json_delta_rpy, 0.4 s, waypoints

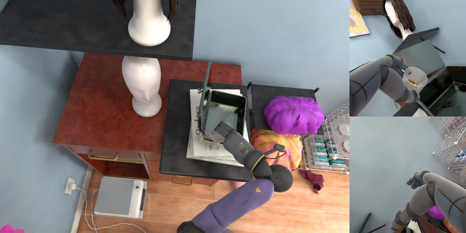R 494 -165 1123, 71 70 1, 70 -70 -11, 83, tips 17 -11 104, 26 92 107, 7 92 107. L 549 155 959, 55 36 -75, -33 -73 -59, 44, tips 17 -8 106, 26 -67 106, 7 -67 106. Camera 273 307 1601, 45 1 -89, 9 -100 3

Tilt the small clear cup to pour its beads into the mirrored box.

{"right": {"position": {"x": -0.2, "y": 0.1, "z": 0.1}}, "left": {"position": {"x": 22.1, "y": -2.0, "z": -3.5}, "rotation": {"roll": 14.9, "pitch": 8.7, "yaw": 0.5}, "grip": 0.34, "thumb": {"thumb_x": 2.6, "thumb_y": -15.3, "thumb_z": -1.1}, "index": {"index_x": 0.0, "index_y": 10.0, "index_z": -2.0}, "middle": {"middle_x": 0.0, "middle_y": 5.1, "middle_z": -1.0}}}
